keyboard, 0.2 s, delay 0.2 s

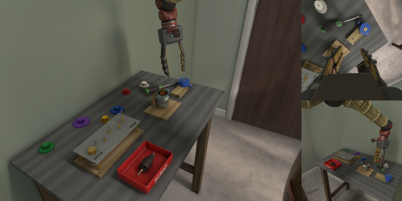R 94 406 867, 14 98 -11, 95 -11 29, 64. Camera 550, -2 55 84, 100 3 0

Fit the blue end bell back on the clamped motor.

> d15 f19 w24 k4 q12
